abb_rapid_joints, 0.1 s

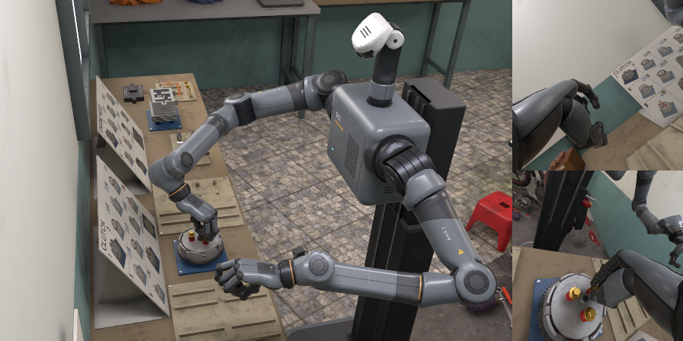R joints 64 35 -62 78 113 -88 -89, 516 -25 93, -5 4 -100, -77 64 6, 7, tips 17 34 124, 24 57 126, 6 59 125, -13 41 67. L joints -24 56 -3 129 -6 -19 57, 528 306 198, 64 -12 -75, -74 14 -66, 13, tips 17 -26 108, 26 -67 110, 6 -44 75, -13 -40 67. Torso joints 710. Base. Camera 731 1221 1154, -23 -80 -55, -97 25 4
T_ROB_R: MoveAbsJ [64.4,34.7,-61.6,78.4,112.7,-88.2,-88.8], vmax, fine, tool0;
T_ROB_R: g_MoveTo 7.3;
T_ROB_R: Set_thumb [16.9,34.1,124.0];
T_ROB_R: Set_index [24.3,56.6,125.8];
T_ROB_R: Set_middle [5.6,59.3,125.2];
T_ROB_R: Set_ring [-13.1,40.5,66.7];
T_ROB_L: MoveAbsJ [-23.9,56.3,-3.2,128.9,-5.8,-18.7,57.0], vmax, fine, tool0;
T_ROB_L: g_MoveTo 13.2;
T_ROB_L: Set_thumb [17.2,-25.7,108.1];
T_ROB_L: Set_index [25.8,-67.0,109.5];
T_ROB_L: Set_middle [5.6,-43.8,75.0];
T_ROB_L: Set_ring [-13.1,-40.1,66.7];
Set_torso [709.9];
Set_base [0.0,0.0,0.0];

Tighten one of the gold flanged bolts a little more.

T_ROB_R: MoveAbsJ [64.4,34.6,-61.6,78.1,112.6,-88.2,-88.9], vmax, fine, tool0;
T_ROB_R: g_MoveTo 0.0;
T_ROB_R: Set_thumb [17.9,41.2,121.9];
T_ROB_R: Set_index [24.4,53.1,123.3];
T_ROB_R: Set_middle [5.6,54.7,123.2];
T_ROB_R: Set_ring [-13.1,40.5,64.8];
T_ROB_L: MoveAbsJ [-23.7,56.3,-3.3,128.8,-5.8,-18.7,57.0], vmax, fine, tool0;
T_ROB_L: Set_thumb [17.2,-25.8,108.0];
T_ROB_L: Set_index [26.0,-67.1,109.5];
T_ROB_L: Set_middle [5.6,-43.8,75.1];
T_ROB_L: Set_ring [-13.3,-40.1,65.9];
